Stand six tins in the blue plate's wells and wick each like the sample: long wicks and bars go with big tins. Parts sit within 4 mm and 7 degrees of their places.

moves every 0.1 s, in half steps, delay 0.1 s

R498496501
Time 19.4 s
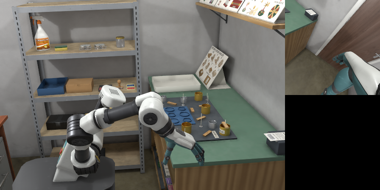C522 R530647465500600500600500508096t515488623i521606624m504606625r487607622l472604602e438628491

R497494503
R495488503e502494499
R493480502e499484498
R493470502499500498500e497474497
R493466502e499466498
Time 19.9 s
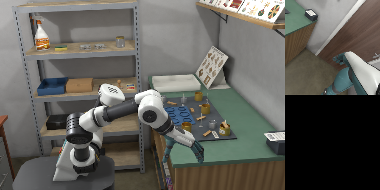C522 R529644465500600500600500508096t515488623i521606624m504606625r487607622l472604602e437625491

R495460503e499458498
R498454501e501450498
R498448501501500498500e502446499
R497444503e506446502
R497444503e507446504
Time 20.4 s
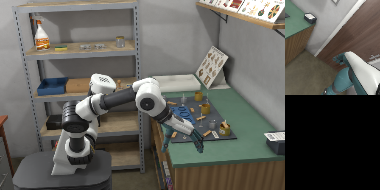C522 R528633465501600500600499508096t515488623i521606624m504606625r487607622l472604602e436615492

R497450503e506448502
R498450501e504448501
R498452501e502450501
R497452503e502450501
R491448502501500498500e496450499
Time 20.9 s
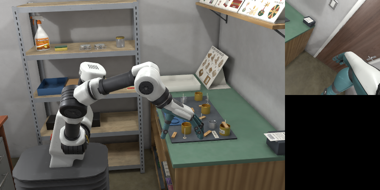C522 R528620465501600500600499508096t515488623i521606624m504606625r487607622l472604602e436600493

R485438502499500496500e490450499
R479432500500500494500e482450497
R475430501500500494500e478450496
R468424501500500494500e474450496
R468422501500500494500e474450496
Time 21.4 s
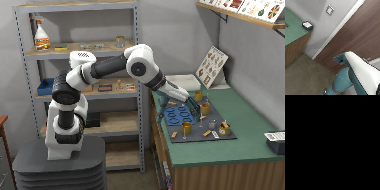C522 R524605464505600500599495509096t515488623i521606624m504606625r487607622l472604602e431587493

R470422502500500492500e473450494
R468422501500500492500e473450494
R468426501502500494500e475452494
R471428500502500494500e475452494
R471426500500500494500e475452494
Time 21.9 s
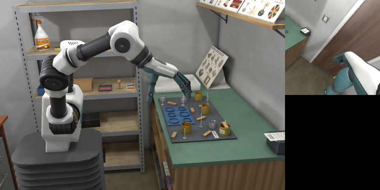C522 R516584464512599501599488508096t515488623i521606624m504606625r487607622l472604602e422571492

R471428500500500494500e475452494
R472430502500500494500e475454494
R474436503500500494500e477456493
R477436501e478458496
R475432501501500496500e480454496
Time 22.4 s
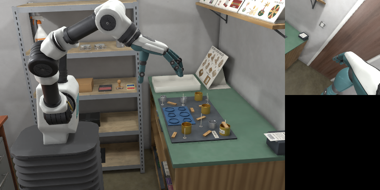C522 R510567463517599501598483508096t515488623i521606624m504606625r487607622l472604602e415558492

R475428501502500494500e478452496
R475430501500500494500e478454496
R477438501499500496500e481456494
R479440502499500496500e483456495
R480440503501500496500e485458495
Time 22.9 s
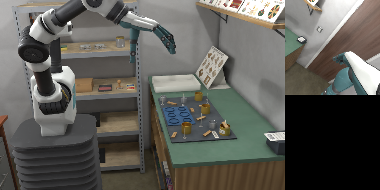C522 R505552463521598502597479508096t515488623i521606624m504606625r487607622l472604602e411548491

R483442501501500496500e485458494
R485440502e487456496
R485438502499500496500e487454496
R484444504e485458494
R487446502e487460494
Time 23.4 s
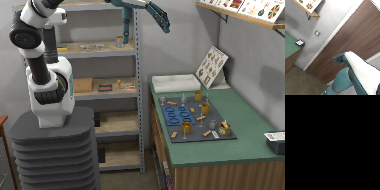C522 R501537462524597502597476508096t515488623i521606624m504606625r487607622l472604602e406536491

R487442502501500498500e491456495
R489442503e491456495
R489444503501500498500e491456495
R491448502e492458493
R495454503501500498500e488458490
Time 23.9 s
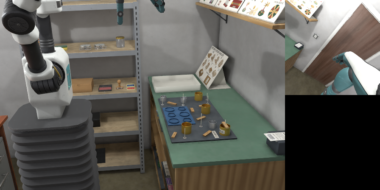C522 R498523462526597502596474508096t515488623i521606624m504606625r487607622l472604602e403524491

R497460503e485462487
R497468503e490472491
R497478503e497482495
R499488504498500499500e501494496
hold
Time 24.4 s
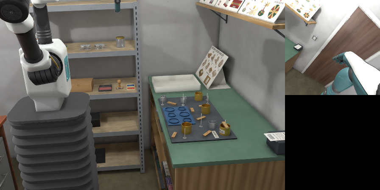C522 R496515462526596502596473508096t515488623i521606624m504606625r487607622l472604602e400514489

R501494504
hold
hold
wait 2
R502502501
R503514497501500504500
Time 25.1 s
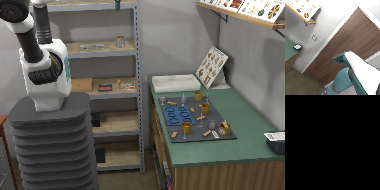C522 R497515462527596502596473508096t515488623i521606624m504606625r487607622l472604602e400514489

R506530493501500511500
R510550488502500515500
R511570484503502520500
R510586480503502524500
R508600479504500528500
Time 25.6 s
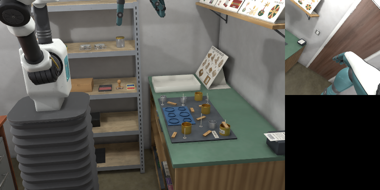C522 R498530458513599504599487507096t515488623i521606624m504606625r487607622l472604602e403518484

R506618479503498532500
R501634482502498536500
R497644482501498540500
R489652486500496542500
R481660492500494544500
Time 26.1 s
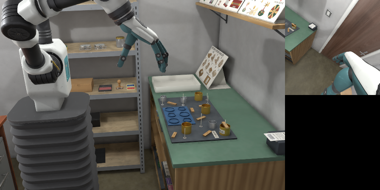C522 R497562452484598506598516508096t515488623i521606624m504606625r487607622l472604602e408526476

R472666496500492544500
R463670499499492546500
R460664503496492543500
R463652499490498535500
R471638493486504525500
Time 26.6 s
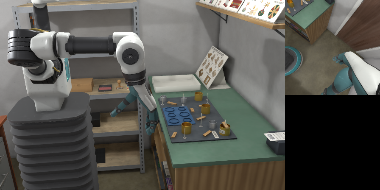C522 R487608450445584501583554513096t515488623i521606624m504606625r487607622l472604602e415550461

R479628494483506516500
R483622501482506511500
R486616511481508507500
R489612517480508503500
R492606527482506497500
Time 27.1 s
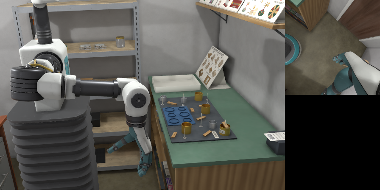C522 R482640450437577493578563498096t515488623i521606624m504606625r487607622l472604602e414574454

R496598534483506493500e481610494
R498590541485508487500e484604499
R500580548486508483500e482602505
R502566555489508480500
R503560559490510478500
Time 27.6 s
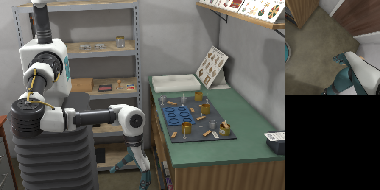C522 R482662459444582488583554486096t515488623i521606624m504606625r487607622l472604602e411595454

R507548561493512475500
R511536562495514474500
R510526559498516472500
R508516559498516470500
R506508556500516473500
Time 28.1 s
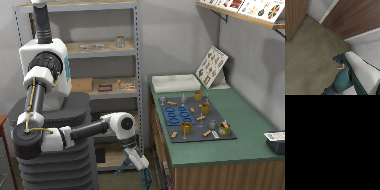C522 R485673476466593490591531472096t515488623i521606624m504606625r487607622l472604602e402622461

R505502552502516473500
R507496548504518474500
R504490541503516476500
R502488536502516478500
R502486530502514480500
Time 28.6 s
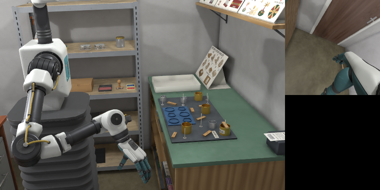C522 R486673487486599496590511459096t515488623i521606624m504606625r487607622l472604602e396636470

R500486527503514482500
R502486521505512485500
R501488517503510488500
R500492513502506492500
R501494511502504494500
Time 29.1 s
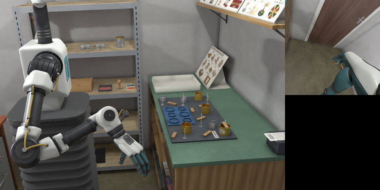C522 R487670492499600500587501450096t515488623i521606624m504606625r487607622l472604602e392641475

hold
hold
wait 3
R502496507
R504496507
hold
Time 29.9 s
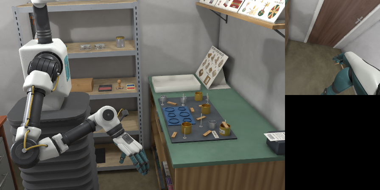C522 R487670492500600501586500449096t515488623i521606624m504606625r487607622l472604602e392643477

hold
hold
B501501503
B505503510
B511506521
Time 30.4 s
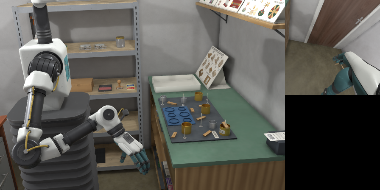C522 R488669494500600501587500451096t515488623i521606624m504606625r487607622l472604602e395643478

B516509533
B521513545
B526516554
B530519562
B533521569
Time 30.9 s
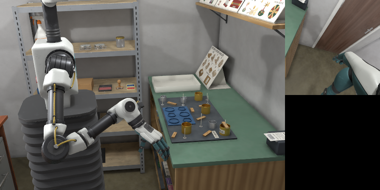C522 R513670521500600501594500466096t515488623i521606624m504606625r487607622l472604602e423644489

B535523574
B537524578
B538525580
B537525580
B537524579
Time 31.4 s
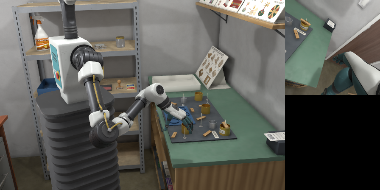C522 R542670573500600500600500494096t515488623i521606624m504606625r487607622l472604602e464644517

B535523575
B532521568
B529519562
B525516554
B521513544
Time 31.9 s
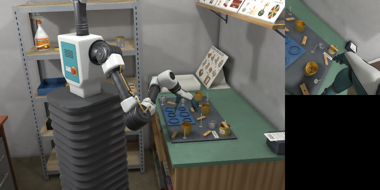C522 R554670623500600500598500519096t515488623i521606624m504606625r487607622l472604602e493643549

B516509533
B511506521
B505503510
hold
hold
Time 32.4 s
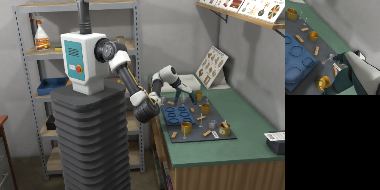C522 R555670638500600500597500526096t515488623i521606624m504606625r487607622l472604602e500643560

hold
hold
hold
hold
hold
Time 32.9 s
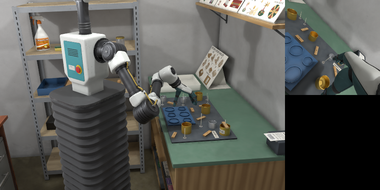C522 R555670638500600500597500526096t515488623i521606624m504606625r487607622l472604602e499643560

Ri501500500m501500500r500484501l500495502
Ri502500500r500456492l502471507
Ri502500500m502500500r502439465l506443491
Rr503454448l507443463
Rl504469455
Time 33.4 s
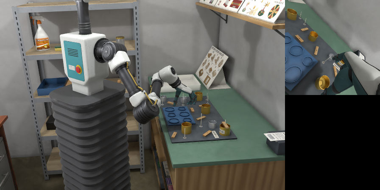C522 R555670638500600500597500526096t515488623i523606624m506606625r489542588l478545592e499643560

Rr501497482l500493469
Rl500500490
R499500504t500503501i500496501m500496500r500501496l501501495
R501510498t500512501i500485501m500488500r500501496
R502526492498500499500m500488500
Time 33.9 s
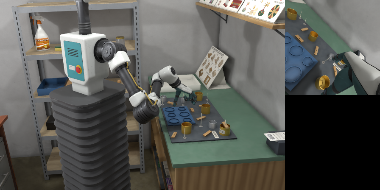C522 R555670637500600500597500526092t515492624i523599626m506601625r490540567l479539560e499643559

R505548485t500512500i501490500m500488500
R507566477t500506501i500499500m500497500
R508576473t500503500i500498500m500498500
R508578473t500508500i500496500m500497500r500500499
R507564477t501519499i500491500m500490499r500500497l500500498
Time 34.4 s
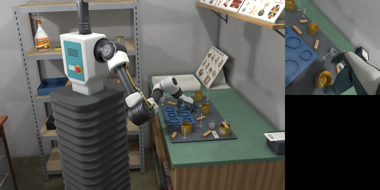C522 R557687631500600499597500526069t515505625i523588626m506591625r490540566l479539559e492644555

R505546485t500502500i500499500m500498500r499500500l500499500
R502524492t500493500i500503500r500500501l500500501
Ri500505500
R499500502
hold
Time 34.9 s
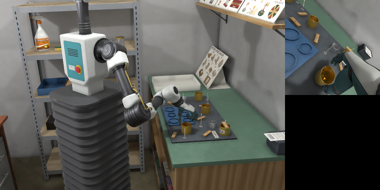C522 R558694628500600500597500526068t515505625i524589626m506588625r490540566l479539560e489644555

hold
R499514502t500502500m500499500
R499530502t500512500i500495500m500494500r500500498l500500499
R499534502t500505500i500498500m500497500r499500500
R499526504t500516499i500491500m500491499r500500498l500500498
R499514502t500495500i500501500m500502500r500500501l500500501
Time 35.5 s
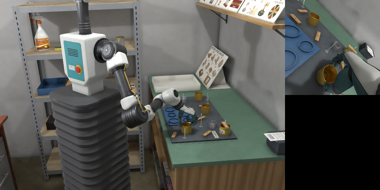C522 R558700628500600500597500526058t515512625i523585626m506584625r490540565l478539559e485649558

hold
R499500502t500492499m500505500
Rm500502500
Rt500499500
Rt500507500i500496500m500495500
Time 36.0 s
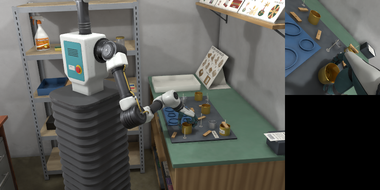C522 R558701628500600500597500526065t515506624i524586626m506587625r490540566l478539560e484649558

Rt500507500
Ri500496500m500495500
Rt500504500i500495500m500495500
Rt500504500m500495500
Rt500501500i500500499m500499500
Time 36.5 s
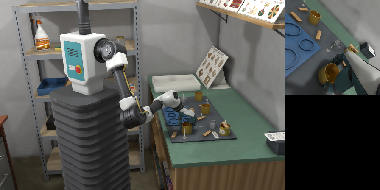C522 R558701628500600500597500526054t515512624i524582625m506581625r490540566l478539560e484649559

Rt500506500i500499500m500499500r500500499l501500499
Rt501510499i500497499m500498499r500500497l501500497
R499490504i500497500m500497499
R498476508500498500500i499495500m500495499r500500497l501500497
R493468517500492500500m500494499r500500497
R486468531500480500500r500500497l500500498
R478474546500472500500m500495499r500500497l500500498
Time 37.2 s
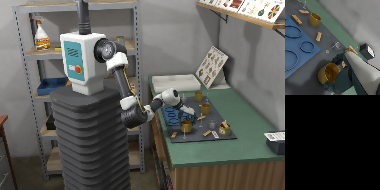C522 R557697630500600500596500530052t515514624i523582625m506580625r490540561l479539556e486648558

R472482558500466500500
R470490566500462500500t500509499r500501497l500501498
R471494569500460500500
R469496568500460500500
R470498566500460500500r499501499l500501498
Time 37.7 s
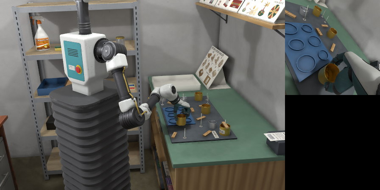C522 R550694645500600499581500558052t515514624i523581626m506580625r490541558l479540553e481657570

R471498562500462500500
R475500557500468500500
R478504546500474500500r500501499
R485508531500480500500
R490508518500486500500
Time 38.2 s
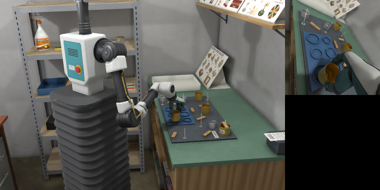C522 R544695658501600499563500578052t515514624i523581626m506580625r490542557l478541551e477662582

hold
R499500504
hold
hold
hold
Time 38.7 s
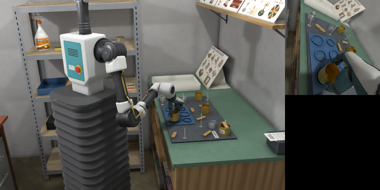C522 R543696661501600499558500582052t515514624i523581626m506580625r490542556l478541551e476663584

hold
R498496499
hold
R498498499
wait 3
R499502502503500503500
R501508502505500506500
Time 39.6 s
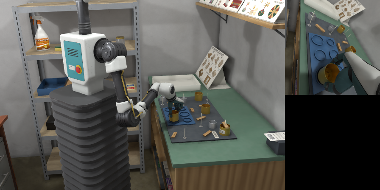C522 R543696660500600500558500582052t515514624i523581626m506580625r490542556l478541551e477663583

R502512501
R499514502
hold
R497502503t499509499r500501499
hold
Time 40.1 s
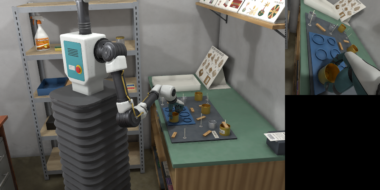C522 R543699660498600501558500582052t515514624i523581626m506580625r490542556l478541551e477662582

hold
hold
Rt500504500i500498500m500498500
Rt501500500i500501500m500499500
Rt500498500i500502500m500502500
